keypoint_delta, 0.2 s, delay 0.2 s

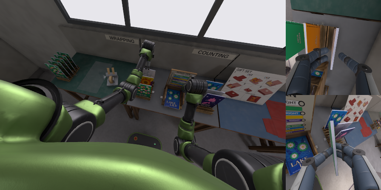R 371 597 344, 68 70 22, 70 -52 -50, 0, tips 0 -7 144, 12 10 146, -12 10 146. L 46 655 643, -4 99 -12, 21 12 97, 25, tips 0 22 146, 12 -21 147, -12 -21 147. Base. Camera 1693, 0 88 47, 100 0 0

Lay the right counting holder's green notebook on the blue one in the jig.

R445563389499430594493417613t500528482i500475486m500476487 L500500500501501504499499495t500501500i500499500m500500499 B500500500
